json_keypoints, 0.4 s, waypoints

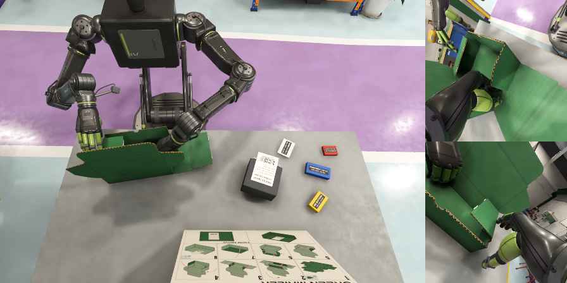R 504 -146 875, 38 -7 -92, 90 25 35, 93, tips 15 -7 124, 21 103 125, 3 100 125, -13 101 122, -27 100 105. L 557 114 819, 34 8 -94, 15 98 14, 0, tips 16 -42 124, 19 -55 124, 5 -52 125, -12 -50 122, -27 -52 109. Base. Camera 922 244 1657, -46 3 -89, 5 100 2
{"right": {"points": [458.2, -137.4, 985.2, 453.1, -160.7, 854.7, 555.1, -132.0, 894.7], "thumb": [15.0, -6.7, 124.2], "index": [21.2, 103.1, 124.7], "middle": [3.5, 100.0, 125.2], "ring": [-12.9, 100.9, 121.5], "little": [-27.5, 99.6, 104.8]}, "left": {"points": [516.4, 104.2, 932.0, 558.6, 123.3, 820.8, 555.5, 103.7, 818.1], "thumb": [16.0, -41.8, 124.3], "index": [19.4, -55.2, 124.3], "middle": [4.6, -51.5, 124.9], "ring": [-12.5, -49.8, 121.6], "little": [-27.5, -52.2, 109.3]}, "base": [0.0, 0.0, 0.000]}

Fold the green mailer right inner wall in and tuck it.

{"right": {"points": [460.5, -124.7, 984.7, 447.4, -147.0, 854.2, 555.2, -131.5, 891.5], "thumb": [15.0, -7.6, 124.2], "index": [22.2, 102.8, 125.3], "middle": [3.5, 101.4, 125.2], "ring": [-12.8, 102.1, 121.5], "little": [-27.5, 100.7, 104.1]}, "left": {"points": [516.7, 104.8, 922.2, 557.8, 125.0, 810.9, 554.7, 105.2, 807.9], "thumb": [18.6, -69.3, 111.1], "index": [19.6, -42.7, 119.5], "middle": [4.4, -44.9, 121.0], "ring": [-12.5, -49.6, 121.6], "little": [-27.6, -52.8, 109.3]}, "base": [0.2, -0.2, 0.000]}
